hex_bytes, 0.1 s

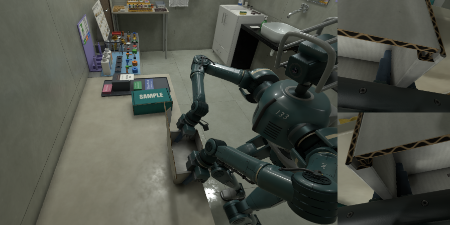R 56 700 628, -44 90 -5, 14 2 -99, 10. L 84 704 410, -45 89 -7, 13 -1 -99, 10. Base. Camera 1525, 1 65 76, 100 -2 0

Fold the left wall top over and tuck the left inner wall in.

7777B78387CB80D7ADEB97B17D87B680B8037CAEC9800800800
